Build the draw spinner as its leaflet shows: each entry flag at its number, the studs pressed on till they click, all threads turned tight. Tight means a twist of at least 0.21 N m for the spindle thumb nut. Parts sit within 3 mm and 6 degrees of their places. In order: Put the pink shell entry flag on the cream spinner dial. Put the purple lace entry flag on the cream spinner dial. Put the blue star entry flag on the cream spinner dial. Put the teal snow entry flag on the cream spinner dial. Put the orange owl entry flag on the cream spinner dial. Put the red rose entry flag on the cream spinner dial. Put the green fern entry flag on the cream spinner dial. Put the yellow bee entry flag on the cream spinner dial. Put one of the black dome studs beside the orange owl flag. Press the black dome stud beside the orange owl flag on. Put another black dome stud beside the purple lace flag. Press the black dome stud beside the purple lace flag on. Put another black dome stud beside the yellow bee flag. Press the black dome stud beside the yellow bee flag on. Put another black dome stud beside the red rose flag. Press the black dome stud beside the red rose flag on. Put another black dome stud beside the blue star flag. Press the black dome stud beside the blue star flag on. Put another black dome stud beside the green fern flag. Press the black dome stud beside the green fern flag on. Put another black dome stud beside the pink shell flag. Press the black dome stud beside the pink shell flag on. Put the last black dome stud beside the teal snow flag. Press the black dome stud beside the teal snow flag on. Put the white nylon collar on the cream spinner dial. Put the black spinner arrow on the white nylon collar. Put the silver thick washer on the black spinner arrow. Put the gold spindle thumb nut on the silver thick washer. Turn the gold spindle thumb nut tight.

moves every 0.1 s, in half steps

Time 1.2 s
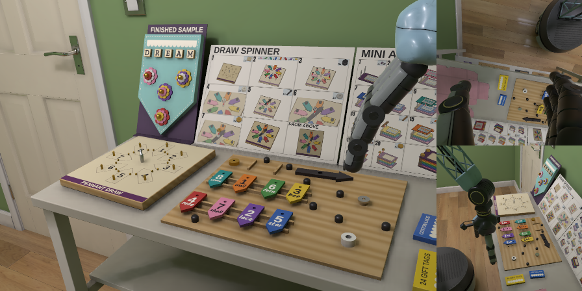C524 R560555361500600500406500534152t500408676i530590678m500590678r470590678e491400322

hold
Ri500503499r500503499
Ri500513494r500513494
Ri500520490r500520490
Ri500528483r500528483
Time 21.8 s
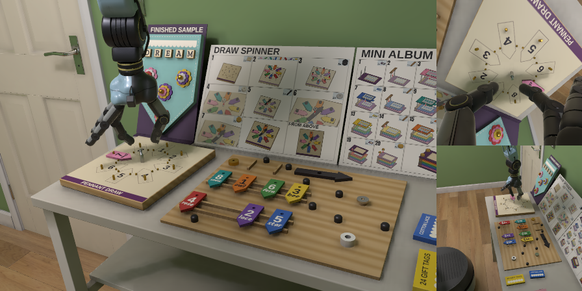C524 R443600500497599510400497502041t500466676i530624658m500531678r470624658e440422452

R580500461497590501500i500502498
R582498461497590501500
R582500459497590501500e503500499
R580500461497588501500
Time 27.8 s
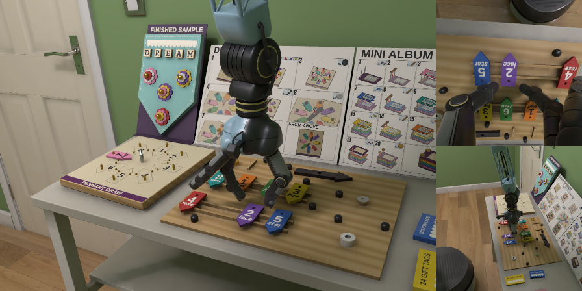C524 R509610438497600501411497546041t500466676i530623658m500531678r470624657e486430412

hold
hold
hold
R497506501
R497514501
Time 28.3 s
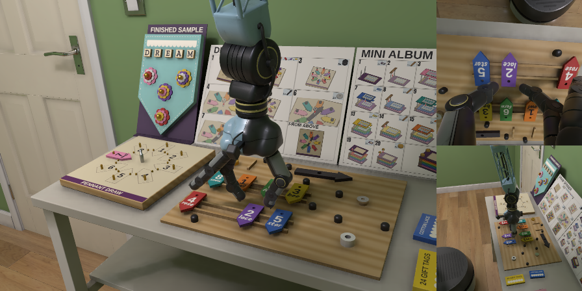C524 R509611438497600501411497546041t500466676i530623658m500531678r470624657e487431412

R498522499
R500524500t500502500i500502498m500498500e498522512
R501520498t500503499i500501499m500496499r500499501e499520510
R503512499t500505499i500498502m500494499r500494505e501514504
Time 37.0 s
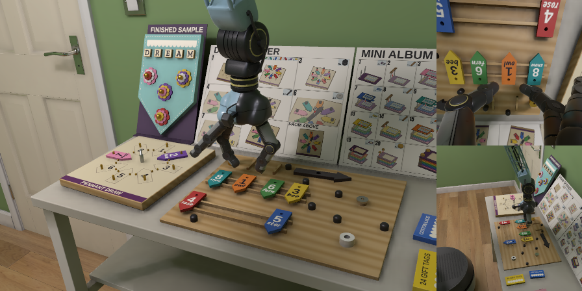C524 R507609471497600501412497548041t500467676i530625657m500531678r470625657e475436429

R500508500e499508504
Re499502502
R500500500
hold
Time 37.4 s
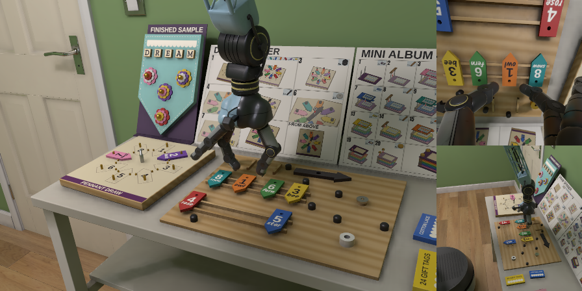C524 R507610471497600501412497548041t500467676i530625657m500531678r470625657e475437430

hold
hold
R501486496
R503472490
R512460470
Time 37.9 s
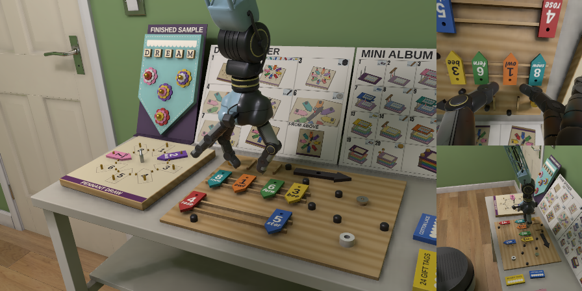C524 R508607470498600502412497548041t500467676i530625657m500531678r470625657e475435429

R520458443500498500500
R532466414
R541482393
R544498384
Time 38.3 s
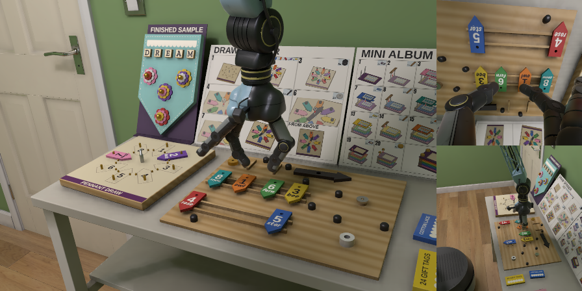C524 R514601453498600502412497547041t500467676i530625657m500531678r470625657e481426417

R541510387
R534528406
R526542431498498499500
R515542461
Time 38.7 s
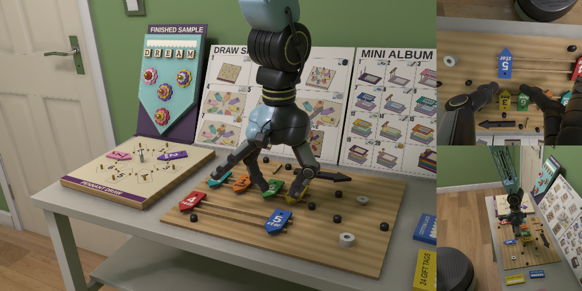C524 R522606433497600502412497546041t500467676i530625657m500531678r470625657e491429404

R505532485
R501516496
hold
hold
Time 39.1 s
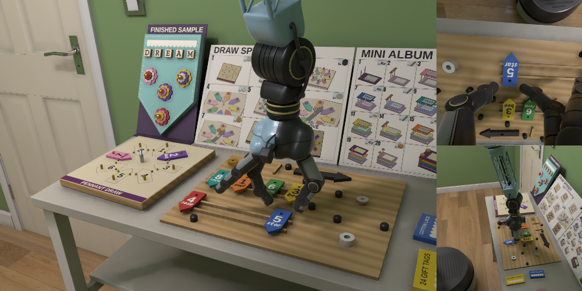C524 R523610431498600501411497546041t500467676i530625657m500531678r470625657e492433403

hold
hold
R498508499500502500500
R497516501500504500500
R497522501
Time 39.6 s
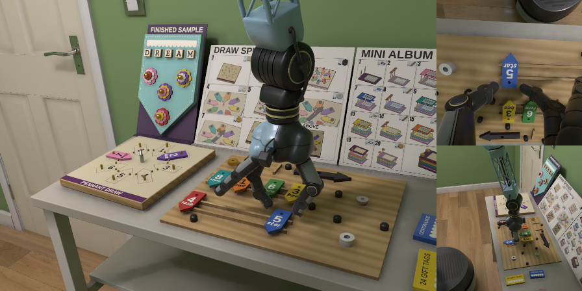C524 R523612431498600501412497548041t500467676i530625657m500531678r470625657e492434404

R500522500t500502500m500499500
R499518497t500501500
R498512499t500504499i500497503m500494499r500495504
R500506500t500502500i500499500m500498500r500500501
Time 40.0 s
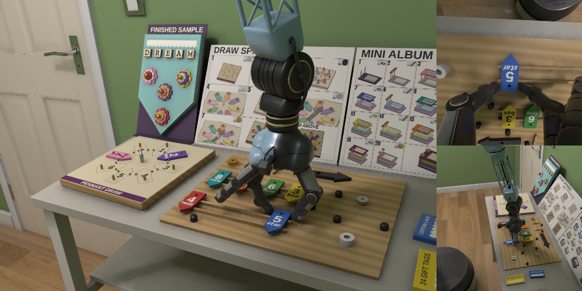C524 R522616431498600501412498548036t500469675i530624658m500528677r470623658e492438404

Rt500502500m500498500r500500501
Rt500503500i500497503m500497500r500496504
Rt500504499i500494505m500496499r500493506
Ri500492506m500496499
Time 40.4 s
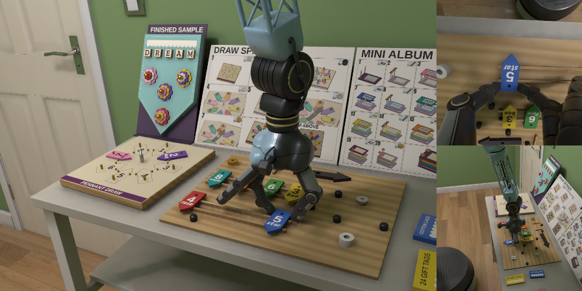C524 R523616430498600501412498548032t500471675i530619662m500526677r470618662e492438404

Rt500504499m500496499r500495504
Ri500499501r500495503
Rt500503500r500495503
Rr500496503
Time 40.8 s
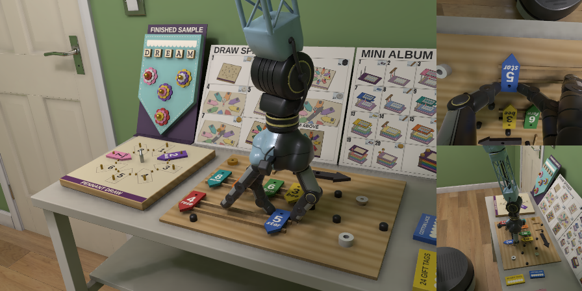C524 R523616430498600501412498548031t500472675i530613667m500526677r470612667e492438404

Rr500494504
hold
Rt500503499m500496499r500497502
Rt500504499i500499501m500494499r500497501
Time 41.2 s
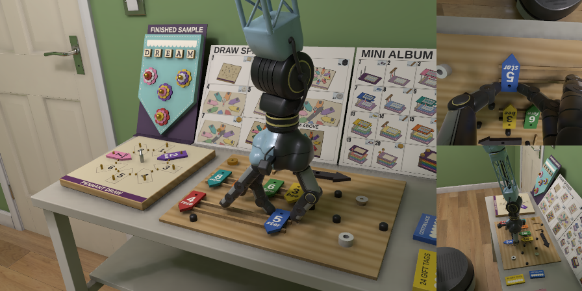C524 R522616431498600501412498548031t500472675i530614666m500526677r470608670e492438404

R500500500t500505499i500497502m500493498r500496502
R500498500i500496503r500494503
R500496500t500505499i500497502m500493498r500492504
R499490502i500496502r500492504
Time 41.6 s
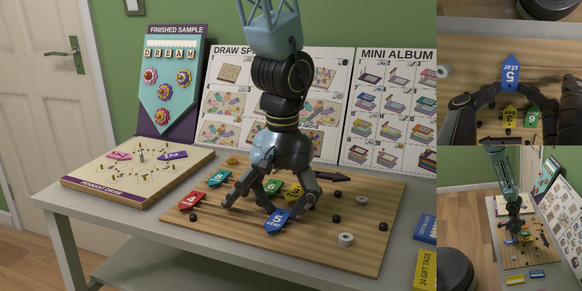C524 R523616431498600501412498548030t500472675i530611668m500525677r470601673e492438404

R497478501500502500500t500505499i500498501r500494503
R490464505500508500500i500496502
R471446512500526500500i500494504r500498501
R450436524500546500500
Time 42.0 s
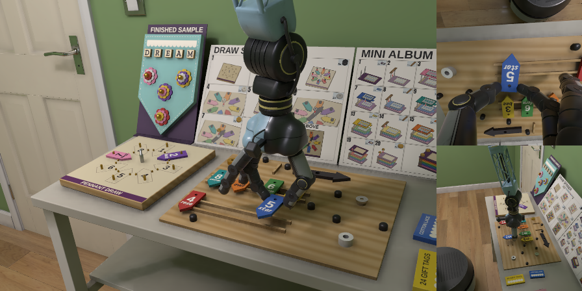C524 R518606432498600502420498559030t500472676i530604672m500525677r470596676e490430406

R425448537500568500500
R409468542499584502500i500499500
R404486545499590502500
R404496545499590502500
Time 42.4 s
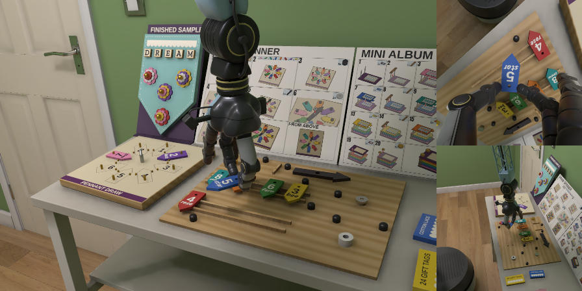C524 R499600441499600502470497595030t500472676i530602673m500525677r470595676e477419419

R403500547500588500500i500497501
R403500547500588500500
R403500547499588502500i500495502
R404500545501588503500i500495502
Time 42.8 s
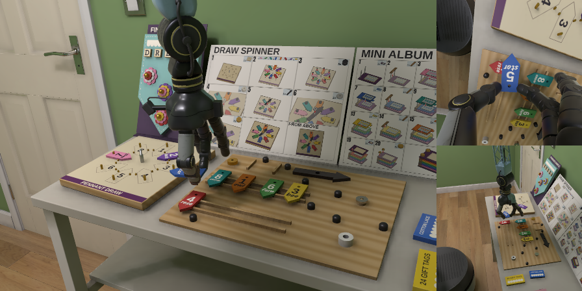C524 R481600450501600502528498596030t500472676i530598675m500525677r470595676e462417434

R404500545500588500500
R404500545500588500500
R401500546499588502500
R406500543500586500500e408500557
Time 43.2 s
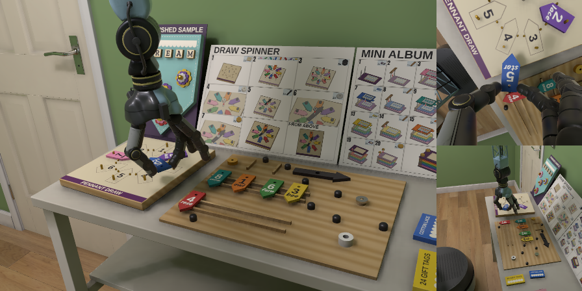C524 R460600459502600501582498558030t500472676i530595676m500525677r470595676e445416447

R416500540500578500500e408500552
R425500537502568501500e402502550
R430502534502564501500e392506549
R426506535502568501500e374512552
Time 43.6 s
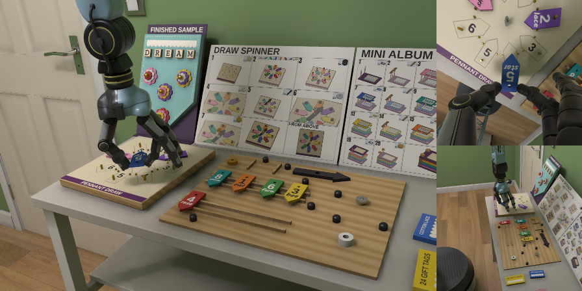C524 R441601468502600500600498501030t500472676i530595676m500525677r470595676e425417458

R426506535500564500500e370518546
R433514533500562500500
R436528530500562500500
R448536525500548500500
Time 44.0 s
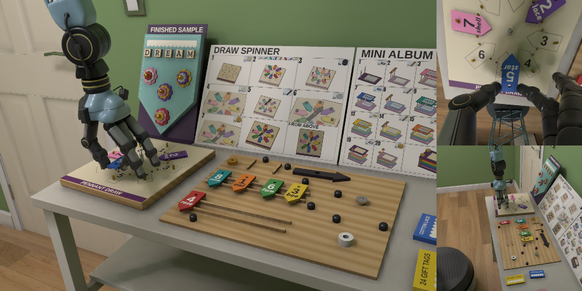C524 R427605474502600499590497457030t500472676i530595676m500525677r470595676e399422466

R469536517500528500500
R490526505500512500500
R500512500500504500500
hold
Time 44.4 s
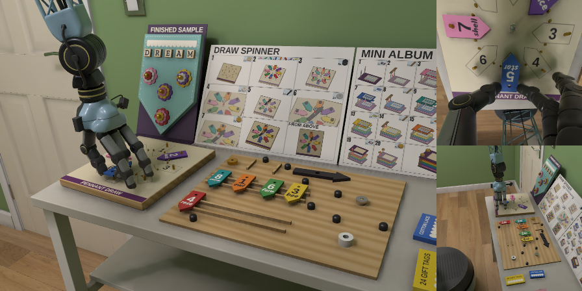C524 R425609475502600498586497448030t500472676i530595676m500525677r470595676e394428468

hold
hold
hold
hold
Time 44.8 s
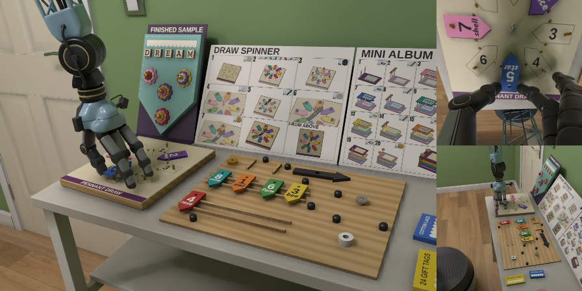C524 R425609475502600498586497449030t500472676i530595676m500525677r470595676e394428468

hold
R502500501499498502500
R504502501494494504500
R504506501492496506500
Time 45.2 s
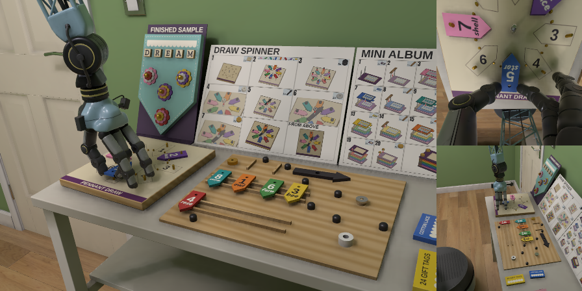C524 R425610475500600496587498451030t500472676i530595676m500525677r470595676e392429469

R499508502492498504500
R502508501
R501508498500500500500
hold
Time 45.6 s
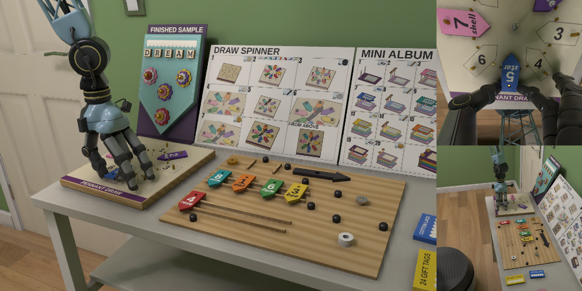C524 R425611475499600494587498451030t500472676i530595676m500525677r470595676e388433470

hold
hold
hold
hold
R499502502495500503500
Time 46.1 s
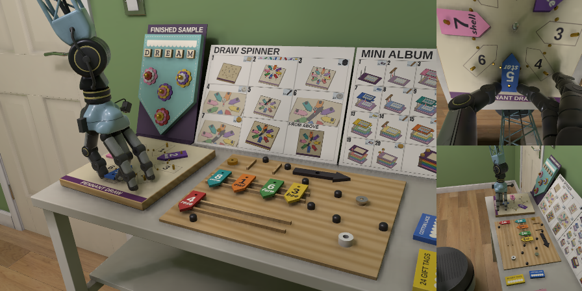C524 R425611475499600494587498451030t500472676i530595676m500525677r470595676e388433470

R501504503492500506500t500504499m500495499
R502502501492500504500t500501500m500498500
Rt500499500m500500499
Rt500499500m500500499
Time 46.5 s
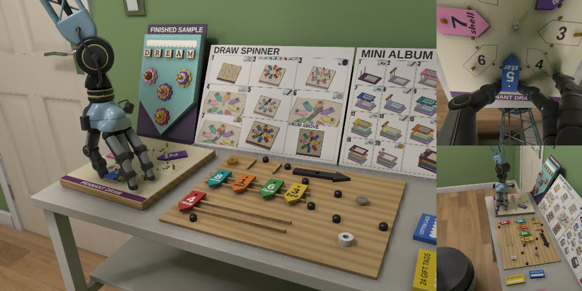C524 R425612476497599489587498451031t500472676i530595676m500526678r470595676e383436470

Rt500499500m500501500
Rt500498500m500501500
Rt500496500m500503500
Rt500495500
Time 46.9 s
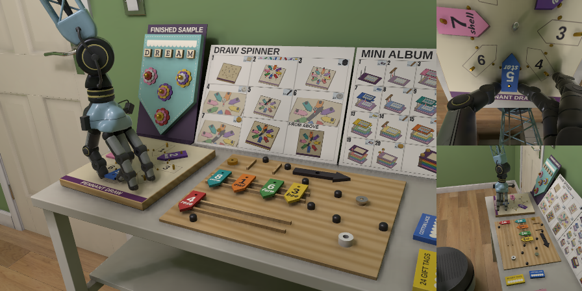C524 R425612476497599489587498451034t500471675i530595676m500528677r470595676e384436470

Rm500501500
hold
Rt500497501
Rt500497501
R500498500
R500488500
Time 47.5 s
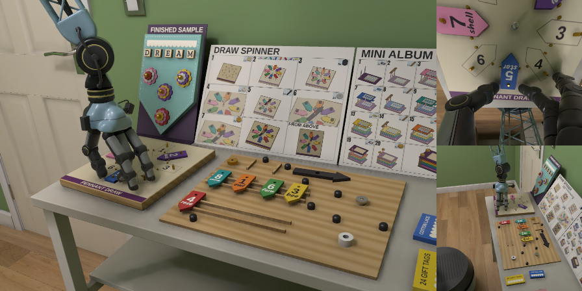C524 R425612475497599489587498451039t500467676i530595676m500529677r470595676e384436470

R506474500i500504498r500504498
R529458501503500499500t500501500i500515492m500501501r500516492
R556452501t500501500i500520488r500520489
R588460501503500499500i500519488m500501501r500517489
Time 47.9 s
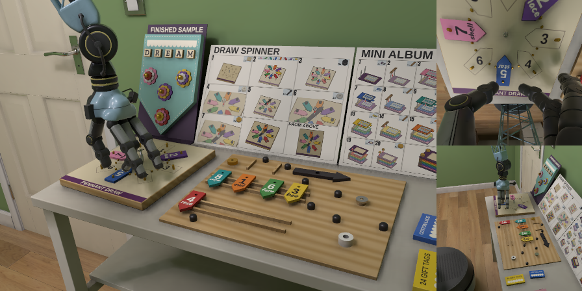C524 R429605476497600490587498451040t500466676i530604672m500530678r470605671e386430469

R608474503503498497500i500515489m500501500r500510492e561494494
R621488503505498497500r500508493e569508495
R623496504505498497500i500506495r500508493e573516494
R623500504505500497500i500504497
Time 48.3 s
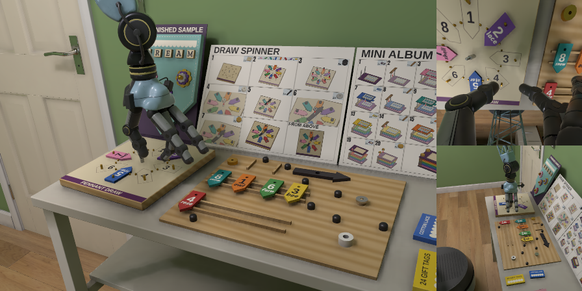C524 R456600477499600493588498452041t500467676i530622659m500531678r470621660e401430468

R623500504506500496500
R621506501506498496500
R616512504506498496500r500501499e573536488
R597528504
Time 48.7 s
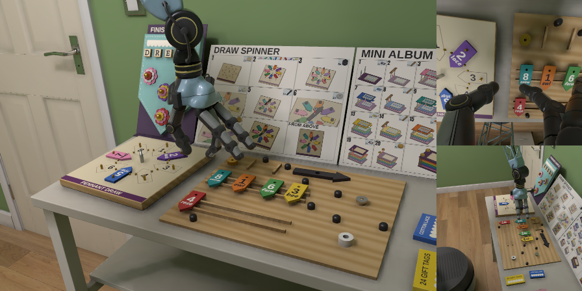C524 R482602478501600497588497453041t500467676i530625657m500531678r470624657e418436466

R573540502503500497500
R542538501
R517530499
R502516501503500499500
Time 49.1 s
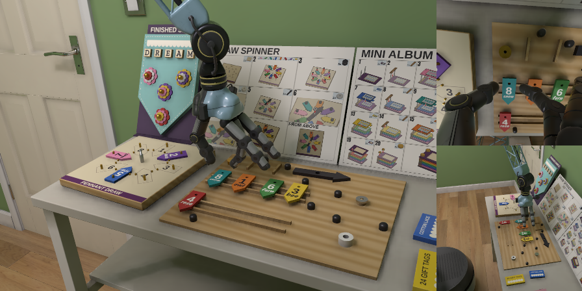C524 R493609479502600498588497453041t500467676i530625657m500531678r470624657e426446464

hold
hold
hold
hold
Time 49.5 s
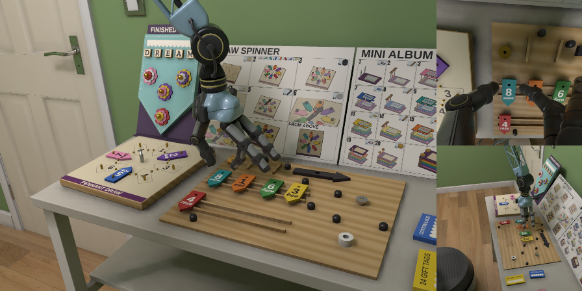C524 R493610479502600499588497453041t500467676i530625657m500531678r470624657e426446464

R500508500
R500516500
R500522500
R500524500t500502500m500498500
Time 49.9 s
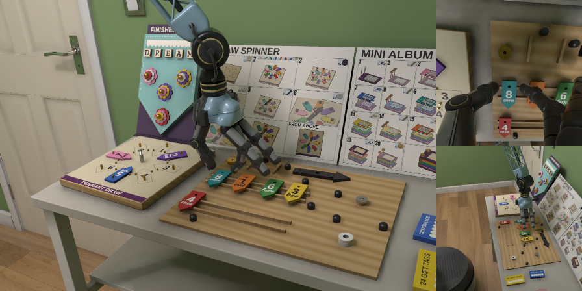C524 R493613479502600499588497453041t500467676i530625657m500531678r470624657e427448464

R502518501i500499501m500497499r500499501
R502512501t500504499i500496504m500494499r500496504
R501506498t500501500i500500499m500499500r500501500
Rt500503499i500499501m500496499r500498502
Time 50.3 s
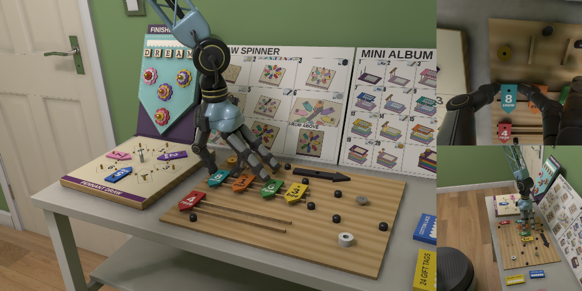C524 R493616479502600499588497453034t500469675i530622660m500527677r470623659e428451464

Rt500500501i500504496m500502501r500502498
R500502500t500501501i500504496m500500501r500501499
Rt500500501m500501501
Rt500503499i500501499m500495499r500498502
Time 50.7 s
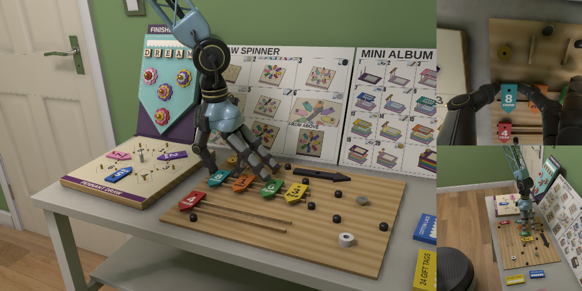C524 R493616479502600499588498453034t500470676i530621660m500528678r470624657e428451464

Rt500504499i500498501m500493498r500493506
Ri500497503
Ri500497503r500492506
Ri500498501r500493505
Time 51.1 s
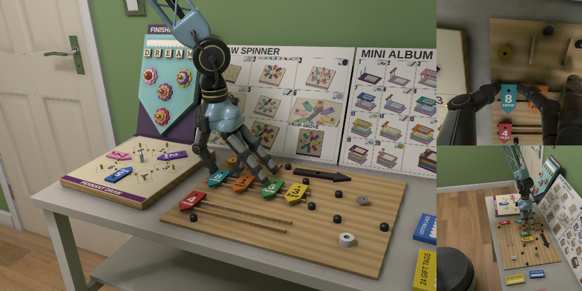C524 R493616479502600499588498453031t500471676i530617664m500525677r470617663e428451464

Rr500493505
Rr500493505
hold
Rt500505499i500504497m500494499r500495503
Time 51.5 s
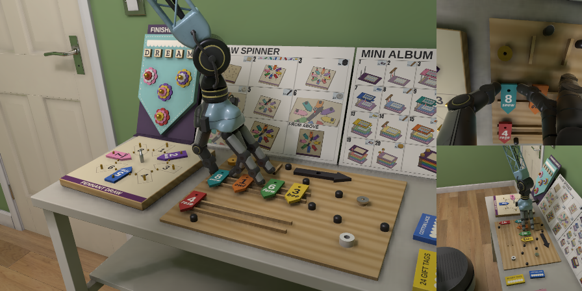C524 R493616479502600499588498453030t500471676i530609670m500525677r470609669e428451464

R500500500i500503498m500493498r500495503
R500498500t500506499i500501499m500492498r500494503
R500496500r500494503
R500490500i500499500r500494503
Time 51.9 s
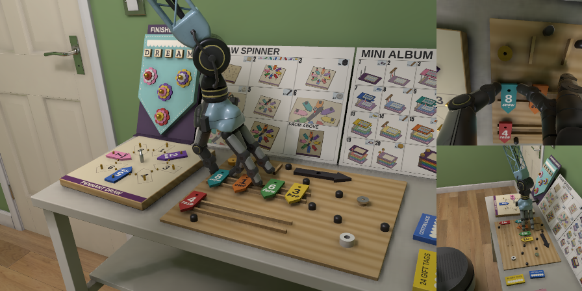C524 R493616479502600499588497453030t500472676i530607671m500525678r470602673e428450464

R498482499t500504499i500502498m500494499r500494503
R494468504500498500500t500502499i500507496m500496499r500500499e484474503
R482450515500494500500i500510493r500506497e470462507
R466440529500488500500i500511492r500509495
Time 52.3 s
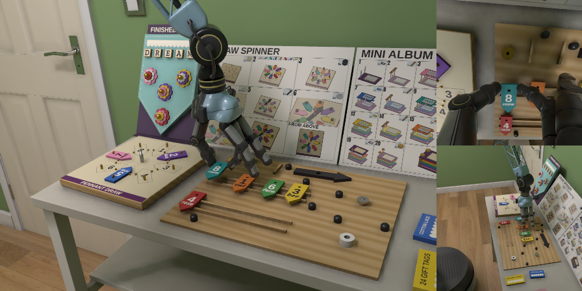C524 R491609480502600499589497455030t500472676i530607671m500525678r470600673e425445464

R439448547500478500500r500508496
R418464564498472499500
R407482573498468499500i500507495r500503498
R407494575500468500500e425498518
